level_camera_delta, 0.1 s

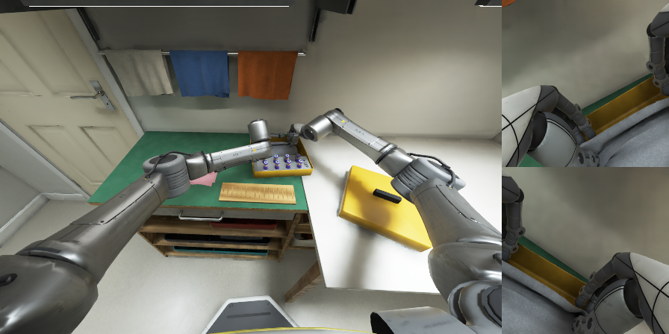R 203 524 687, -12 97 20, -5 -21 98, 12, tips 16 36 135, 25 65 136, 7 65 135, -11 65 131. L 56 523 677, 9 97 22, 8 21 -97, 17, tips 16 -34 135, 25 -67 136, 6 -67 135, -11 -67 131. Base. Head -4 45. Camera 565, 0 72 70, 100 0 0

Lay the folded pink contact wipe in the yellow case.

R500500499500500500511t499494500i500505500m500506500r500506500 L500500500500500500507t499502499i500496500m500496500r500496500
